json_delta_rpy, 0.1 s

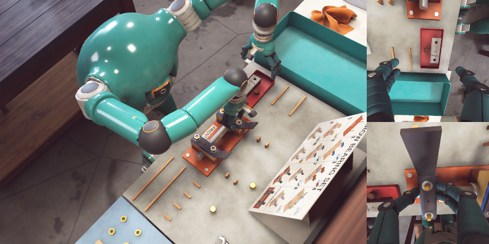R 455 50 84, 3 0 -100, -4 -100 0, 30, tips 0 -24 145, 12 23 146, -12 23 146. L 421 236 175, -1 0 -100, -100 4 1, 115, tips 0 66 145, 12 -65 147, -12 -65 147. Base. Camera 816 -483 1209, -39 32 -86, 76 64 -11

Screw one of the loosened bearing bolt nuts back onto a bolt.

{"right": {"grip": 0.20, "thumb": {"thumb_x": 0.0, "thumb_y": -19.0, "thumb_z": 6.0}, "index": {"index_x": 0.0, "index_y": 14.1, "index_z": 4.0}, "middle": {"middle_x": 0.0, "middle_y": 15.0, "middle_z": 5.0}}}
